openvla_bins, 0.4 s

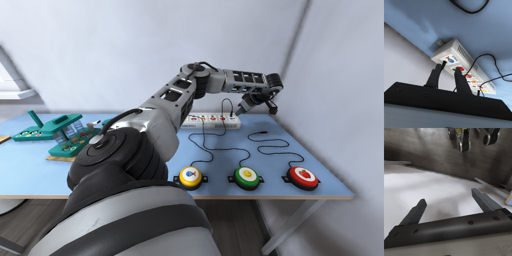R 409 240 -133, 0 84 54, -44 -49 75, 110. L 246 -82 649, -18 34 92, -82 46 -33, 34. Base. Head 64 33. Camera 392, 0 -84 -54

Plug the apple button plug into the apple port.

128 128 128 128 128 128 255 138 134 103 101 125 75 85 128 128 128 128 128
